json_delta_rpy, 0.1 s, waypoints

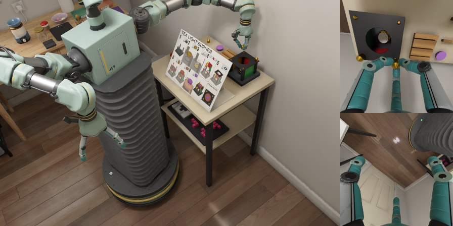R 389 -345 392, 0 0 -100, 0 100 0, 142, tips 0 -82 147, 71 41 147, -71 41 147. L 355 682 164, 0 -1 -100, -93 -36 1, 13, tips 0 14 146, 14 -8 146, -12 -7 146. Base. Camera 1050 -594 1235, -49 45 -75, 75 65 -10

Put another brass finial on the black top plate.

{"right": {"position": {"x": -0.3, "y": 0.1, "z": 0.1}, "rotation": {"roll": 0.1, "pitch": 0.0, "yaw": 0.0}}, "left": {"position": {"x": 7.5, "y": 11.5, "z": -14.5}, "rotation": {"roll": 0.5, "pitch": -0.1, "yaw": 7.7}, "grip": 0.01, "thumb": {"thumb_x": 0.0, "thumb_y": -11.3, "thumb_z": -5.8}, "index": {"index_x": -15.6, "index_y": 8.7, "index_z": -8.9}, "middle": {"middle_x": 15.6, "middle_y": 9.1, "middle_z": -9.7}}}
